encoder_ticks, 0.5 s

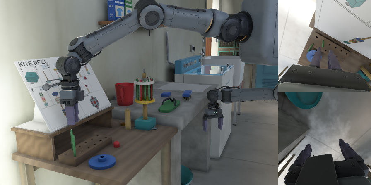R joints 9 -7 -40 76 -2 -87 42, 389 52 598, 0 0 -100, 0 -100 0, 94. L joints 13 104 -78 51 -38 48 -53, 78 880 849, 0 0 -100, 90 -43 0, 26. Torso joints 337. Base. Camera -897 925 1147, 93 -30 -21, -31 -95 -3
2150,1964,1596,2911,2028,1053,2527,94,2199,3236,1158,2624,1611,2595,1448,26,337,0,0,2048

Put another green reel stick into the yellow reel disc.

2151,1964,1596,2910,2028,1053,2527,94,2169,3164,1158,2535,1639,2617,1447,26,337,0,0,2048
